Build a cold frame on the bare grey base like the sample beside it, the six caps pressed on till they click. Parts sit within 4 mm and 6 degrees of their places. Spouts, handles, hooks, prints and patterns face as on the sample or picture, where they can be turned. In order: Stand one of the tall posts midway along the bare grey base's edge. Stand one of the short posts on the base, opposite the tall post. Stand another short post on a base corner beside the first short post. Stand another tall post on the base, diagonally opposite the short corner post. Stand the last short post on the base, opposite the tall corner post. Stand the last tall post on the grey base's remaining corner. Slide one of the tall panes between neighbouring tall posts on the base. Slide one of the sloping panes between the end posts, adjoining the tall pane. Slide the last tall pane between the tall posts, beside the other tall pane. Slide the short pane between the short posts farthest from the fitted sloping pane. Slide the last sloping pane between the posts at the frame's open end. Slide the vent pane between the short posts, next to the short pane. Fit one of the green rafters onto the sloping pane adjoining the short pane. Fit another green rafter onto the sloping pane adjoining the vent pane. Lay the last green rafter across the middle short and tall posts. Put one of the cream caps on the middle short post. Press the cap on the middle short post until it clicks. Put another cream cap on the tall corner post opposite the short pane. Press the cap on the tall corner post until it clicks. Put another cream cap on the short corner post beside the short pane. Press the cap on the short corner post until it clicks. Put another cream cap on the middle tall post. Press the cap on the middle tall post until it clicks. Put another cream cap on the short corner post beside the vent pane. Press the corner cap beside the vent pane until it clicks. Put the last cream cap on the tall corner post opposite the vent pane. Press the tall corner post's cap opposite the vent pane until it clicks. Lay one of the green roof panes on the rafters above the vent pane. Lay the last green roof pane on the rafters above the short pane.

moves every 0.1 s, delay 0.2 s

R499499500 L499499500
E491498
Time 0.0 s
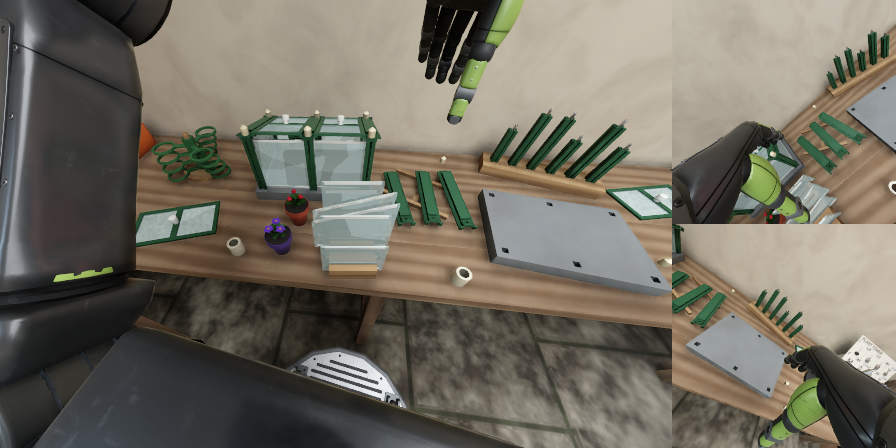C552 R637548276499600500527500596096t515488623i521606624m504606625r487607622l472604602e628554202 L535530323499600499473499404096t515512623i521394624m504394625r487393622l472396602e453500309 E515552

E469494
E448489
E441488
E456491
hold
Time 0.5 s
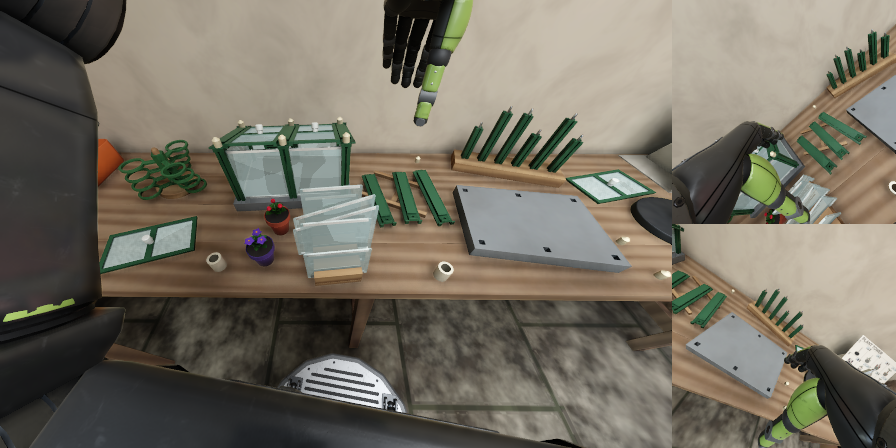C550 R627549299499600500510500600096t515488623i521606624m504606625r487607622l472604602e630555225 L518530327499600499490499401096t515512623i521394624m504394625r487393622l472396602e440500300 E505550

hold
hold
hold
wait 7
R498497499
hold
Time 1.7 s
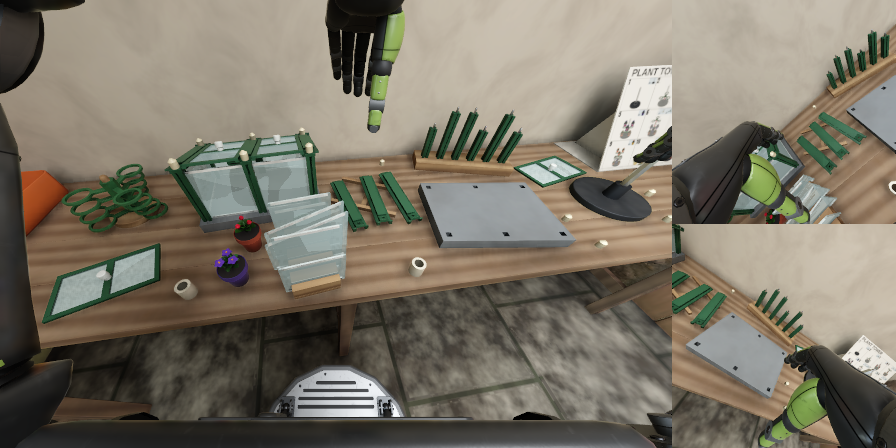C550 R620549309499600500501500600096t515488623i521606624m504606625r487607622l472604602e630555236 L509531329499600499498499400096t515512623i521394624m504394625r487393622l472396602e435501294 E500549

hold
hold
R499498500 L499498499
R499494500e500496500 L499494499e501495500
R499488499e500490500 L499488499e501489500
R499482499e500485500 L498483500e501483500
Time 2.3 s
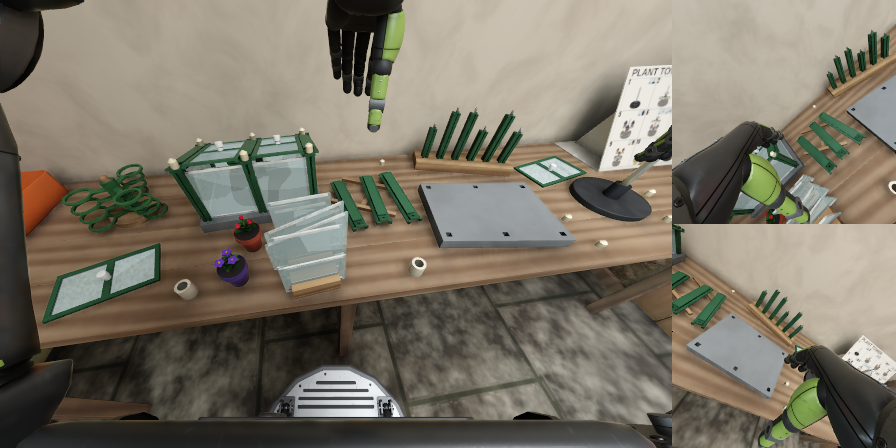C550 R620549309499600500501500600096t515488623i521606624m504606625r487607622l472604602e630554235 L509530329499600499498499400096t515512623i521394624m504394625r487393622l472396602e435501294 E500549

R498478500e500481500 L498479500e501480500
R498474500e500475500 L499475500e502478499
R499475500e500476499 L499476499e503479499
R499478499e500480500 L499478499e502480500
R499479499e500482500 L499479499e502480500
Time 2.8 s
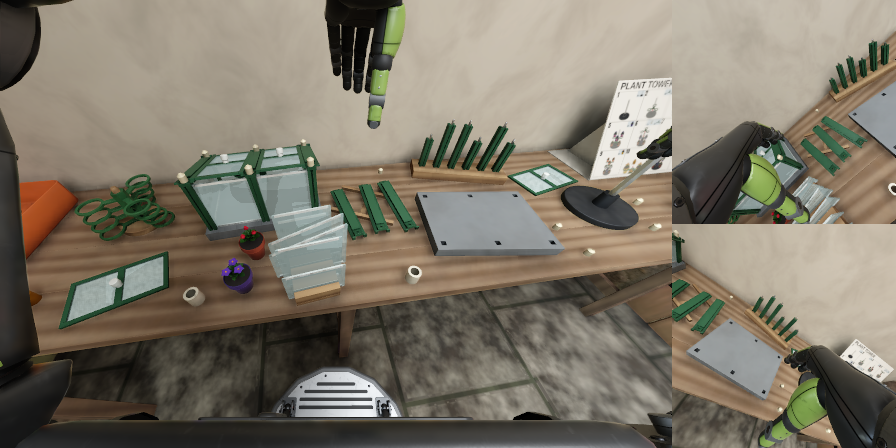C550 R620547309499600500501500600096t515488623i521606624m504606625r487607622l472604602e630552235 L509529329499600499498499400096t515512623i521394624m504394625r487393622l472396602e435500294 E500549

R499479500e500481500 L499479499e502480500
R499480500e500483500 L499481499e501480500
R499480499e500482501 L499480500e501480500
R499478499e500481500 L498478500e501480500
R499479499e500482500 L498480499e501480500
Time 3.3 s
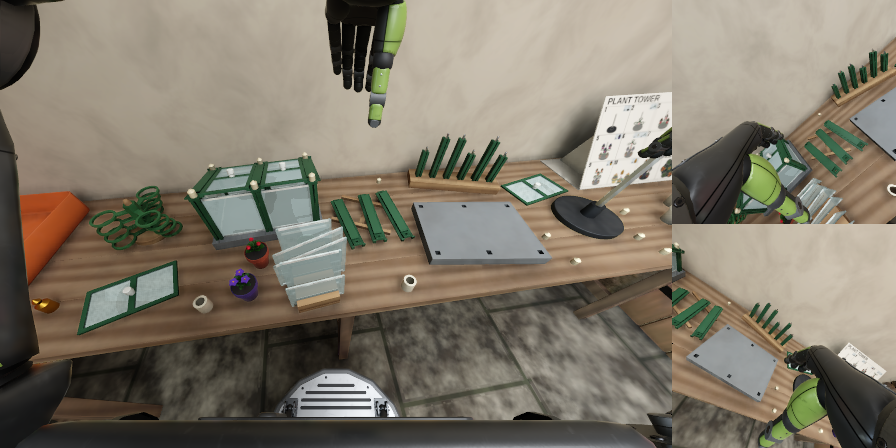C550 R620547309499600500501500600096t515488623i521606624m504606625r487607622l472604602e630552235 L509529329499600499498499400096t515512623i521394624m504394625r487393622l472396602e435500294 E500549

R498479499e500482500 L499480499e501480500
R498479499e500482500 L499479499e502480500
R499479499e500482500 L499480499e502480501
R499478499e500480500 L499478499e502479500
R499478499e500481500 L499478499e502479500
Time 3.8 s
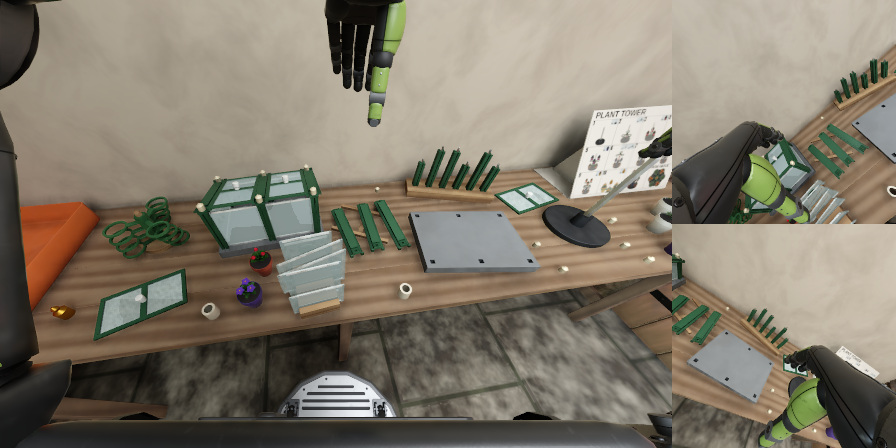C550 R620547309499600500501500600096t515488623i521606624m504606625r487607622l472604602e630552235 L509529329499600499498499400096t515512623i521394624m504394625r487393622l472396602e435500294 E500549

R499479499e500482501 L499479498e501480500
R499480499e500483501 L498480498e501480500
R498482499e500485501 L498482499e500481501
R498486499e500490501 L499487499e500483502
R499492499 L499493499
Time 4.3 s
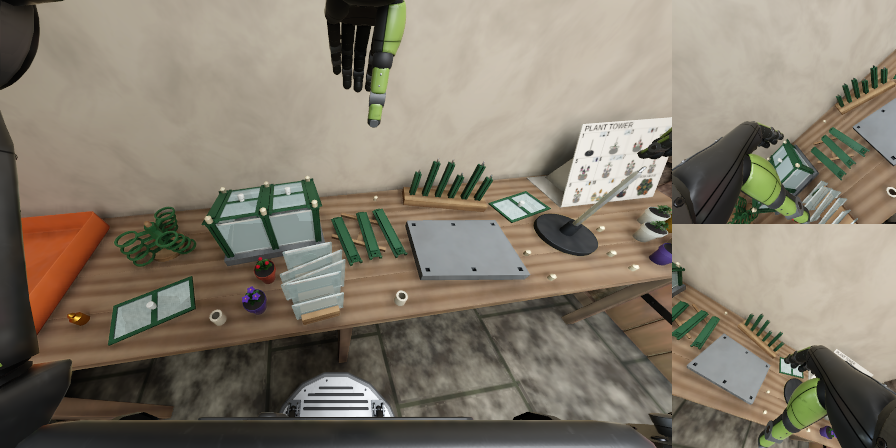C550 R620548309499600500501500600096t515488623i521606624m504606625r487607622l472604602e630553235 L509529329499600499498499400096t515512623i521394624m504394625r487393622l472396602e435500294 E500549

hold
hold
hold
hold
hold
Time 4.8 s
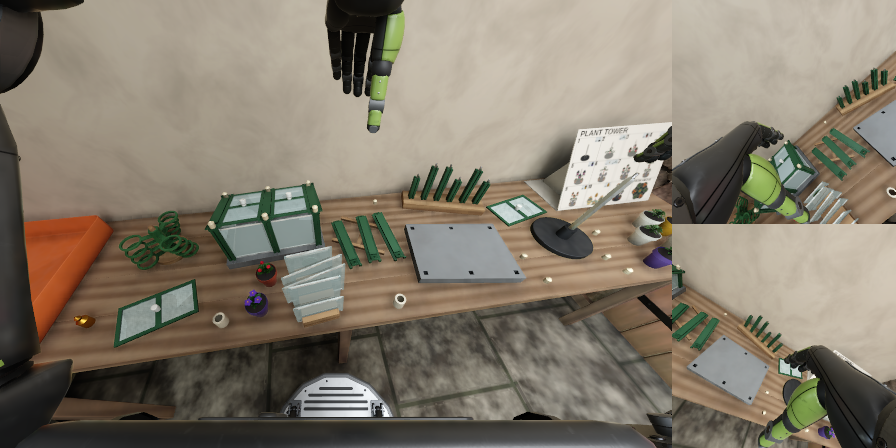C550 R620549309499600500501500600096t515488623i521606624m504606625r487607622l472604602e630554235 L509531328499600499498499400096t515512623i521394624m504394625r487393622l472396602e434501294 E500549

hold
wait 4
R498498498
hold
R499498498
hold
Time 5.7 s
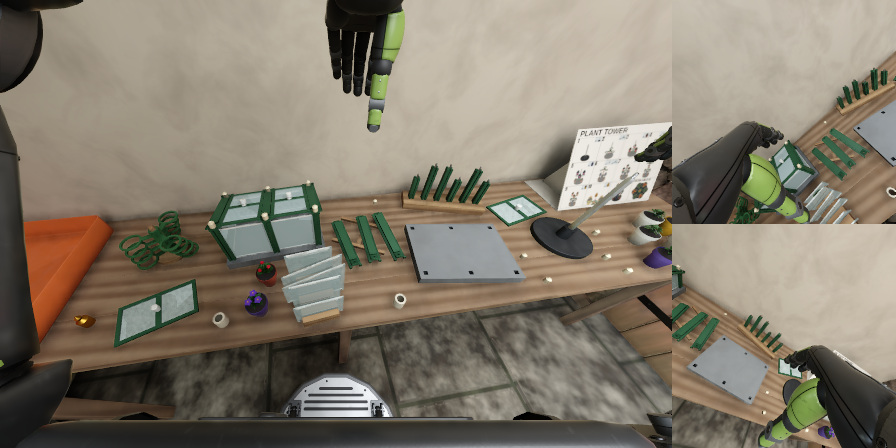C550 R620549309499600500501500600096t515488623i521606624m504606625r487607622l472604602e630554235 L509531329499600499498499400096t515512623i521394624m504394625r487393622l472396602e434501294 E500549

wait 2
L491505498
L483511498
L475516499
L469520499
L463525499
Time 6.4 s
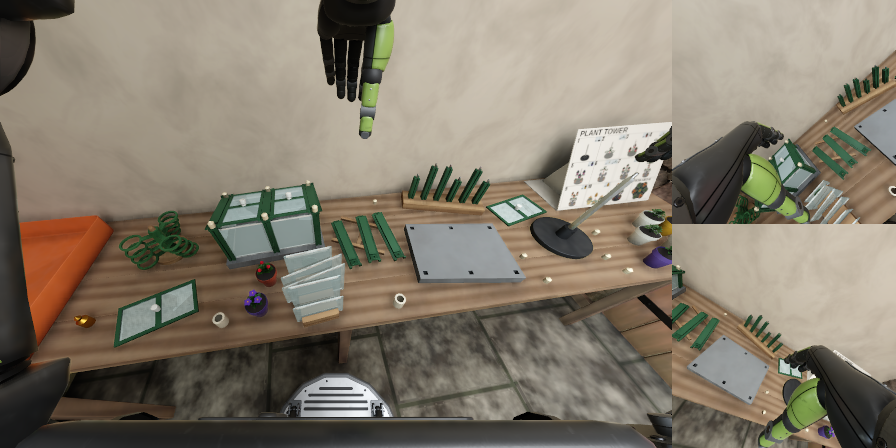C550 R620549309499600500501500600096t515488623i521606624m504606625r487607622l472604602e630554235 L505534328499600499498499400096t515512623i521394624m504394625r487393622l472396602e427503295 E500549

L459529499e460516497
L457531498
L456531498
L456531498
L456531499
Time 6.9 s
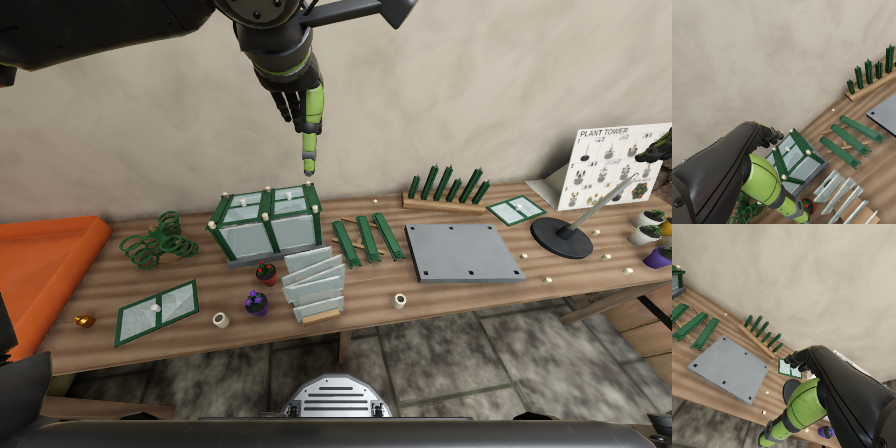C550 R620549309499600500501500600096t515488623i521606624m504606625r487607622l472604602e630555235 L484550329500600499498499400096t515512623i521394624m504394625r487393622l472396602e405514293 E500549

L457531499
L457531499
L456531499e465525474
L456531498e467524470
L456531498
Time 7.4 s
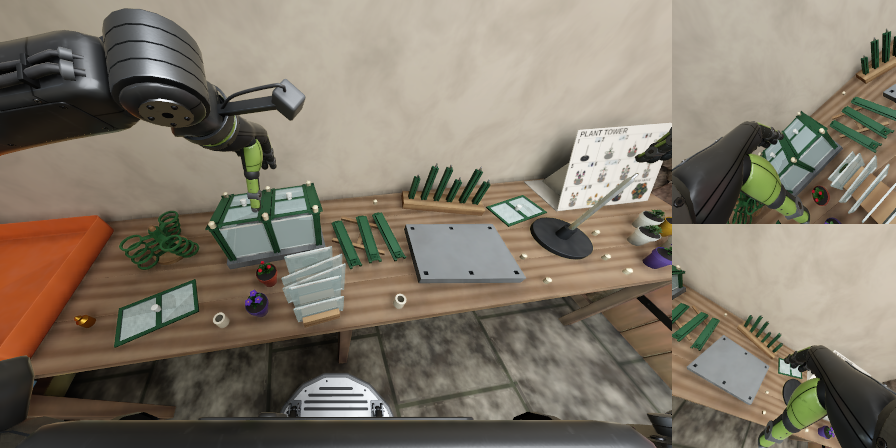C550 R620549309499600500501500600096t515488623i521606624m504606625r487607622l472604602e630555235 L461568329500600499498499400096t515512623i521394624m504394625r487393622l472396602e384529283 E500549

L457531499
L457531499
L457531499
L462527498
L468522498
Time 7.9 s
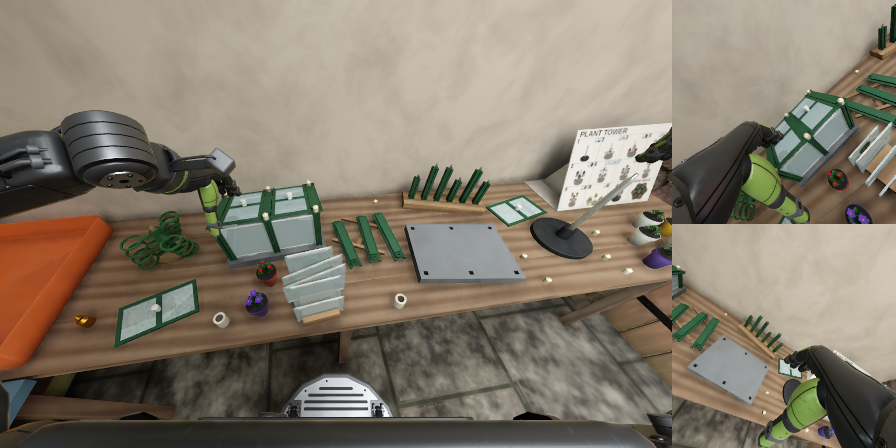C550 R620549309499600500501500600096t515488623i521606624m504606625r487607622l472604602e631555235 L437586329500600499498499400096t515512623i521394624m504394625r487393622l472396602e369544264 E500549

L475517499
L481513500
L490507499
L497501499
hold
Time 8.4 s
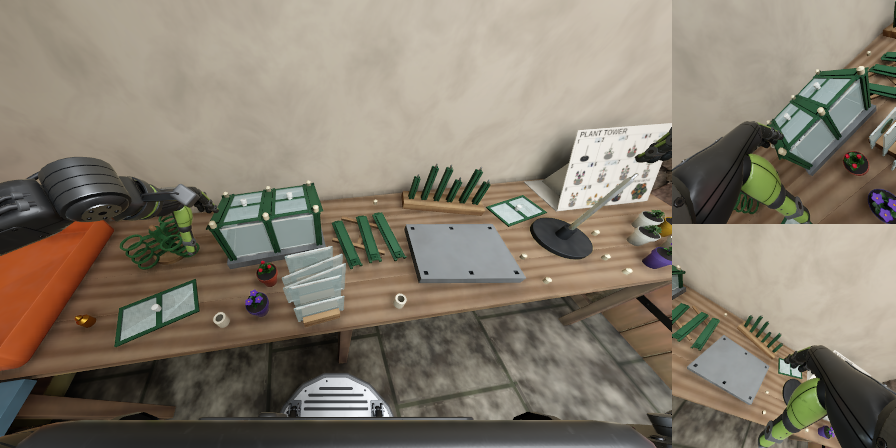C550 R620549309499600500501500600096t515488623i521606624m504606625r487607622l472604602e631555235 L423596329500600499498499400096t515512623i521394624m504394625r487393622l472396602e365549253 E500549

hold
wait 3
L499498499
hold
hold
hold
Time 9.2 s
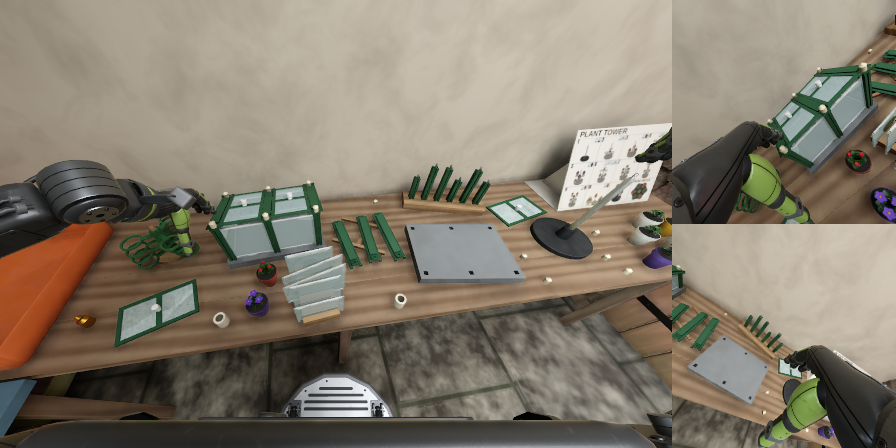C550 R620549309499600500501500600096t515488623i521606624m504606625r487607622l472604602e631555235 L423596329500600499498499400096t515512623i521394624m504394625r487393622l472396602e365549253 E500549

hold
Li501500500r500508501l500501501
Li502500500m501500500r500538496l502520507
Lm502500500r502563471l505552499
Li502500500r502554450l507563471
Lr502528451l505543452
Lr501505472l502514460
Ll500500484
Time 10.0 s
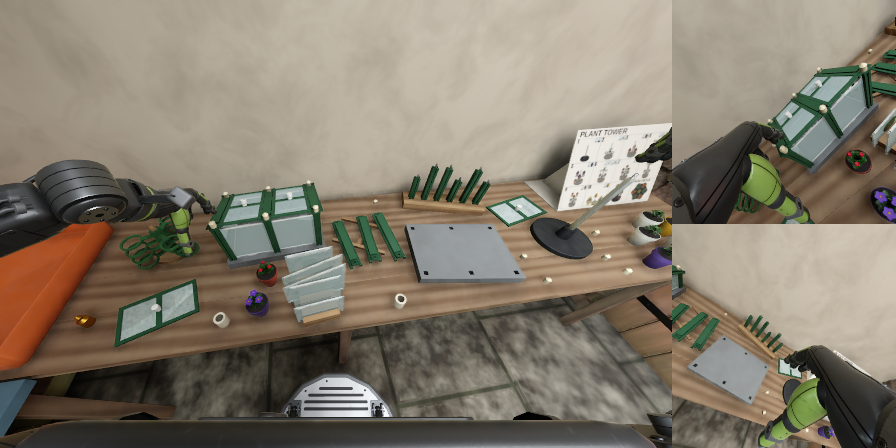C550 R620549309499600500501500600096t515488623i521606624m504606625r487607622l472604602e631555235 L423596329500600499498499400096t515512623i523395624m506394625r489459584l478457590e365549253 E500549

Lr500499497l501500498
Rm500499500 Lr500500498l501500498
Ri498500500m500485500r500492501l500499501 Lr500500499l501500498
Ri496500500m500453485r500462496l502480507
Ri495500500m501445465r502437471l505448498 Ll500500499
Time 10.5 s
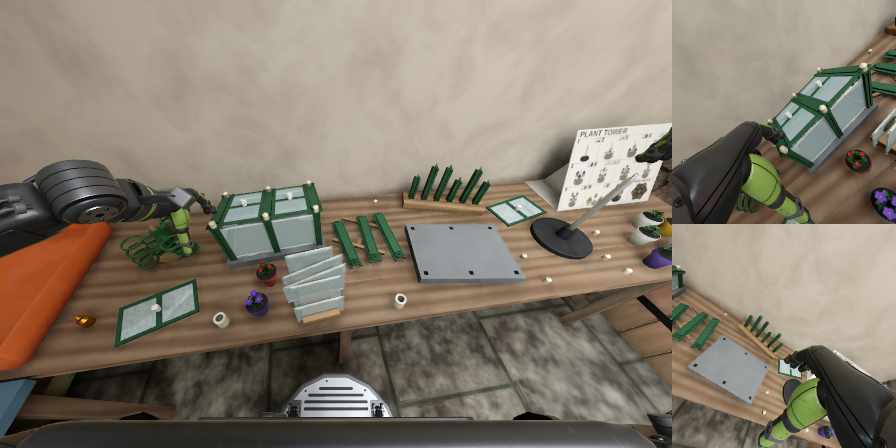C550 R620549309499600500501500600096t515488623i521606624m504603625r487605622l472604602e631555235 L423596329500600499498499400096t515512623i524395624m506394625r490460566l479462561e365549253 E500549

Rm502457453r502446450l507437471
Ri498500500m502481464r502472451l505458452
Rr501495472 Ll500499499
Rm501499494l500500482
Rm500500498r500501497
